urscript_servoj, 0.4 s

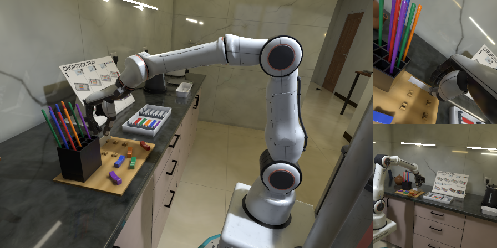R joints -6 8 99 -7 37 -14, 698 96 931, 8 -1 -100, 98 16 7, 12, tips 21 50 177, 34 83 178, 9 83 178, -14 57 93, -31 56 85. Torso joints 331. Base. Camera 162 647 1309, 31 -85 -42, -92 -37 9
servoj([-0.1123, 0.1412, 1.7295, -0.1299, 0.6380, -0.2447])
rq_move(232)
set_thumb([0.021, 0.050, 0.177])
set_index([0.034, 0.083, 0.178])
set_middle([0.009, 0.083, 0.178])
set_ring([-0.014, 0.057, 0.093])
set_little([-0.031, 0.056, 0.085])
set_torso([0.331])
set_base([0.000, 0.000, 0.0000])

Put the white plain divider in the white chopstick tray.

servoj([-0.1132, 0.1493, 1.7231, -0.0779, 0.6384, -0.2931])
set_thumb([0.021, 0.049, 0.177])
set_index([0.034, 0.084, 0.178])
set_middle([0.009, 0.082, 0.178])
set_little([-0.030, 0.056, 0.084])
set_base([0.000, 0.000, 0.0002])
